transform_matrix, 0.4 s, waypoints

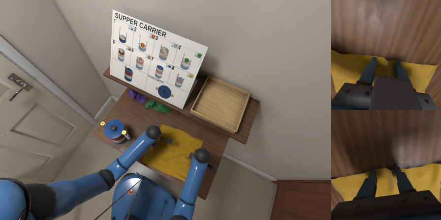R 477 -171 13, 0 0 -100, -100 -3 0, 47. L 468 93 13, 0 0 -100, 100 3 0, 47. Base. Camera 293 -52 1037, 36 17 -92, 47 -88 2
right matrix: 0.025 -1.000 0.001 0.477 -1.000 -0.025 -0.002 -0.171 0.002 -0.001 -1.000 0.013; gripper: 0.047
left matrix: -0.028 1.000 0.001 0.468 1.000 0.028 -0.001 0.093 -0.001 0.001 -1.000 0.013; gripper: 0.047
base: 0.000 0.000 0.000

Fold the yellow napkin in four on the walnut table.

right matrix: 0.025 -1.000 0.000 0.477 -1.000 -0.025 -0.003 -0.171 0.003 0.000 -1.000 0.010; gripper: 0.039
left matrix: -0.028 1.000 -0.004 0.468 1.000 0.028 -0.008 0.093 -0.008 -0.004 -1.000 0.009; gripper: 0.039
